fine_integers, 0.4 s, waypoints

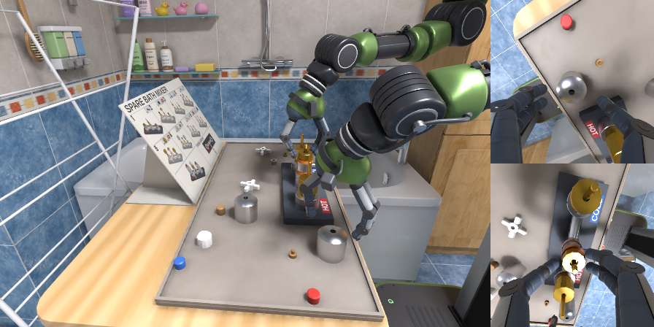R 532 -5 133, -5 -2 -100, -95 -30 5, 39, tips 0 -29 146, 12 27 146, -12 27 147. L 495 221 92, 0 0 -100, 85 -53 0, 74, tips 0 46 145, 12 -45 146, -12 -45 147. Base. Camera 606 650 406, 11 -90 -43, -99 -11 -3
53212,-542,13265,25003,-18278,-444,3889,0,-2850,14562,1152,2749,14629,-1152,2749,14667,49511,22098,9191,27481,15147,11,7373,0,4597,14529,1152,-4496,14616,-1151,-4476,14664,0,0,0

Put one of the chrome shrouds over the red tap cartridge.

53233,-741,13265,20263,-23493,-626,2605,0,-2144,14562,1151,2054,14676,-1151,2259,14667,49512,22080,9196,27483,15148,10,7378,0,4608,14481,1152,-4545,14608,-1151,-4551,14645,-47,0,0
